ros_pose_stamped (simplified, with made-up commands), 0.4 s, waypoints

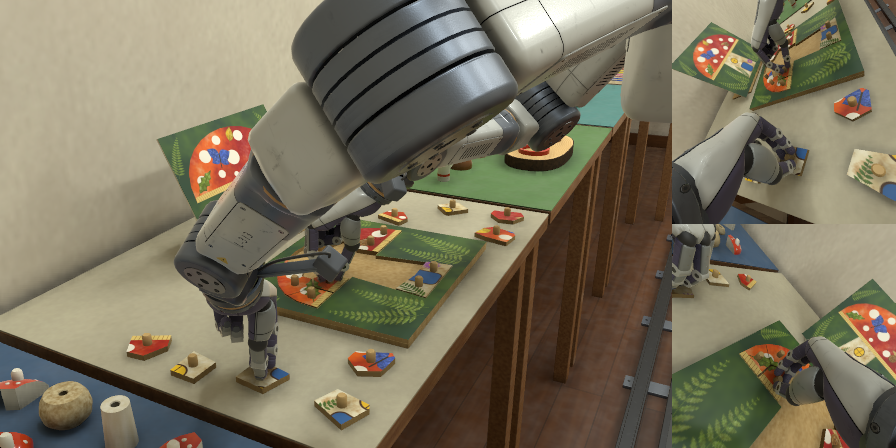R 497 72 34, 7 2 -100, 95 31 7, 3, tips 16 37 125, 24 58 126, 6 52 126, -10 41 61, -21 40 55. L 474 305 25, 1 0 -100, -45 90 0, 5, tips 15 -33 125, 24 -53 126, 6 -54 126, -10 -40 66, -21 -39 59. Base. Camera 82 882 483, 41 -83 -38, -90 -44 -2
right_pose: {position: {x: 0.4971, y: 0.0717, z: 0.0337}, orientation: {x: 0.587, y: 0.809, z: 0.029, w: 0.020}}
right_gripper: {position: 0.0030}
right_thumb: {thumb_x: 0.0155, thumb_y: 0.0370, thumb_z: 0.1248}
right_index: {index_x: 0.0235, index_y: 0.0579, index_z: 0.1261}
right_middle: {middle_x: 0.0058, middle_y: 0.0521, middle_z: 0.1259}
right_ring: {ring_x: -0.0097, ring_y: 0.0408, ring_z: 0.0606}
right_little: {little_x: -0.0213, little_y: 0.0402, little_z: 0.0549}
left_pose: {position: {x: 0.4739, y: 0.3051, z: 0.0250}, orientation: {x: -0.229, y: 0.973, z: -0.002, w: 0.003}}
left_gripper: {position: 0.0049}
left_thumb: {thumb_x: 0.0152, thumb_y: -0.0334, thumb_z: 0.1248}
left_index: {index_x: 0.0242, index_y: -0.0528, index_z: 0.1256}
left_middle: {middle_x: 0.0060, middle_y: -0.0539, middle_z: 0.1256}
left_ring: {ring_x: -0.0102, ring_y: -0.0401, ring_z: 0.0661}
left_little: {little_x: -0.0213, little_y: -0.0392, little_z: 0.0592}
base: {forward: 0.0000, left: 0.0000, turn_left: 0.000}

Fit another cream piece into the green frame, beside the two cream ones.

right_pose: {position: {x: 0.4978, y: 0.0743, z: 0.0324}, orientation: {x: 0.591, y: 0.806, z: 0.018, w: 0.005}}
right_gripper: {position: 0.0000}
right_thumb: {thumb_x: 0.0163, thumb_y: 0.0425, thumb_z: 0.1234}
right_index: {index_x: 0.0228, index_y: 0.0539, index_z: 0.1246}
right_middle: {middle_x: 0.0058, middle_y: 0.0506, middle_z: 0.1253}
right_ring: {ring_x: -0.0098, ring_y: 0.0409, ring_z: 0.0603}
right_little: {little_x: -0.0210, little_y: 0.0402, little_z: 0.0549}
left_pose: {position: {x: 0.4735, y: 0.3053, z: 0.0250}, orientation: {x: -0.229, y: 0.973, z: -0.002, w: 0.003}}
left_gripper: {position: 0.0000}
left_thumb: {thumb_x: 0.0152, thumb_y: -0.0384, thumb_z: 0.1226}
left_index: {index_x: 0.0233, index_y: -0.0522, index_z: 0.1252}
left_middle: {middle_x: 0.0060, middle_y: -0.0538, middle_z: 0.1251}
left_ring: {ring_x: -0.0102, ring_y: -0.0401, ring_z: 0.0624}
left_little: {little_x: -0.0213, little_y: -0.0392, little_z: 0.0566}
